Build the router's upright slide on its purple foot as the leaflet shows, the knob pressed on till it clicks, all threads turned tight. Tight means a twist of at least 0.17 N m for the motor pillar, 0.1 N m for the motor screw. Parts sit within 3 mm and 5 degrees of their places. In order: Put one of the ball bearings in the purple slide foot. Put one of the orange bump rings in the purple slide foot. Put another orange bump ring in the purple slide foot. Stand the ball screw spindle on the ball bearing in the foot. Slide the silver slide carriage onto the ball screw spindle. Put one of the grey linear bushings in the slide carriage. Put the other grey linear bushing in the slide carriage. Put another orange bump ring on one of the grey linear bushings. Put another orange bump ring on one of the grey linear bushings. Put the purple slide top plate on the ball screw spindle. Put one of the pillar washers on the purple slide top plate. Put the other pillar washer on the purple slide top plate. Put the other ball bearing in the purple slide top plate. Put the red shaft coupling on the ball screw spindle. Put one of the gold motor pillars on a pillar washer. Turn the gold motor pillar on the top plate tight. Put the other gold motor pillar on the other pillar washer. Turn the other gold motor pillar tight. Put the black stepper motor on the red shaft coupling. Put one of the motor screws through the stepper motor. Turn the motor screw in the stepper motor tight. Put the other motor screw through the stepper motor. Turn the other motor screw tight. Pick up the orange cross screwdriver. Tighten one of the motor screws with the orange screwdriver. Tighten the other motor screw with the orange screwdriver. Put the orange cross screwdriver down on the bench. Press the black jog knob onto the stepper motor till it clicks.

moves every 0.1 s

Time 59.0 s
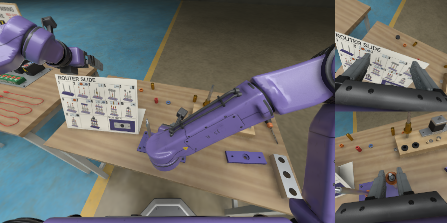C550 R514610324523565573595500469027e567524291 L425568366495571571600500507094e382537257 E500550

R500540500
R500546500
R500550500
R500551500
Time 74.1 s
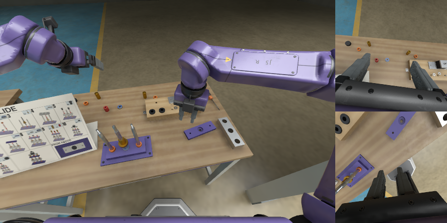C550 R520594322500600500595500469030e599537289 L426568366495571571600500507094e382536259 E500550

L498500500 B498500477
L498500500
R498500500 L497500499
hold
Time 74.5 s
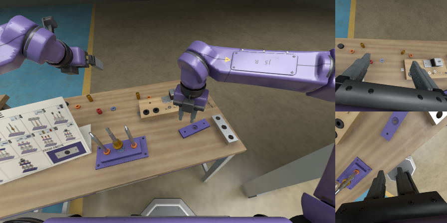C550 R520594322500600500595500469030e598537290 L425568366495571571600500507094e382536257 E500550

hold
hold
hold
hold
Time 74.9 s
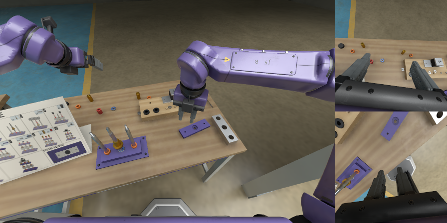C550 R520594322500600500595500469030e598537290 L425568366495571571600500507094e382537257 E500550

hold
R504503507502499500540
R509507516505497499540
R518515531510495498540
R525521545515492498512
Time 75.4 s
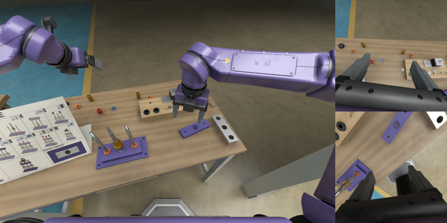C550 R521595325500600503596500471078e599537290 L425568366495571571600500507094e382537257 E500550

R531526556519490497500
R535529563522489497500
R537530567523489496500
R538531567524488496500
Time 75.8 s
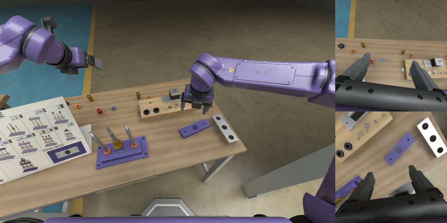C550 R531604343502597524598502482080e603541290 L425568366495571571600500507094e382537257 E500550

R538531566524488496500
R540532561525488497500
R542532550525488498500
R545532535526488499500
